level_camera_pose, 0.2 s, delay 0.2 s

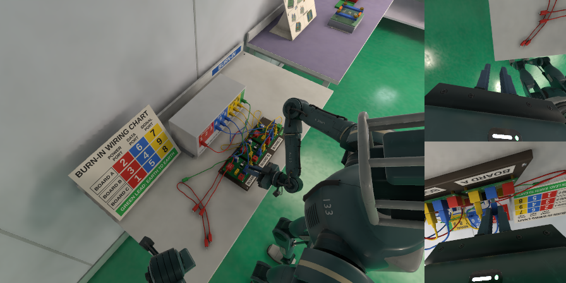R 177 979 524, -74 39 55, -59 -1 -80, 13. L -98 762 84, -5 100 7, 82 0 57, 22. Base. Camera 1055, 1 82 57, 100 -1 0
R544745381426539555441499420013 L475690271495600507582500557022 B500500500

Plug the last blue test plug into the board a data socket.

R544749381427543554441499420007 L475691271495600507582500557022
